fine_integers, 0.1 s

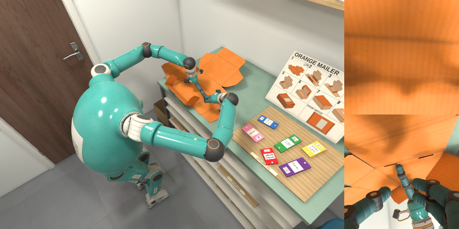R 536 -166 80, 15 79 -59, -96 25 10, 30, tips 0 -24 145, 12 23 147, -12 23 147. L 558 8 -3, 14 1 -99, -3 -100 -1, 126, tips 0 103 125, 12 -105 127, -12 -103 128. Base. Camera -59 -838 979, 29 59 -75, 82 -56 -12
53598,-16556,8030,-13765,18838,8096,2989,0,-2407,14529,1152,2288,14663,-1151,2296,14693,55759,814,-320,-31208,423,-2176,12610,0,10286,12499,1151,-10462,12690,-1152,-10299,12791,0,0,0

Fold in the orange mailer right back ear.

56012,-17865,7927,-11430,20496,8344,3010,0,-2453,14570,1152,2253,14719,-1152,2296,14699,55664,1049,-1988,-31350,416,-2066,12610,0,9847,12814,1152,-10269,12781,-1152,-9304,13487,5,-1,3
